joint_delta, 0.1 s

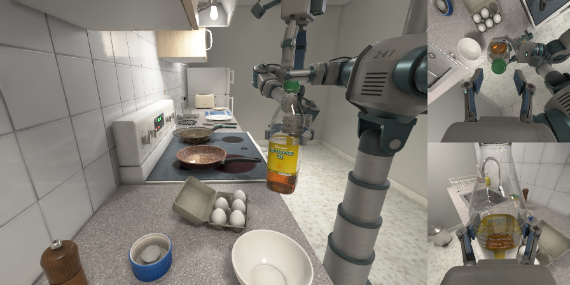R joints 91 8 -114 122 -19 -56 -69, 375 213 255, 50 86 -11, 87 -50 0, 74. L joints -33 136 61 112 -49 91 -157, 372 203 423, -1 0 -100, -56 -83 1, 62. Torso joints 494. Base. Camera 508 686 394, 9 -95 -31, -100 -9 -1

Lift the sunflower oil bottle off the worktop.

R500500500501500500500499 L500500500501500500501500 B500500500
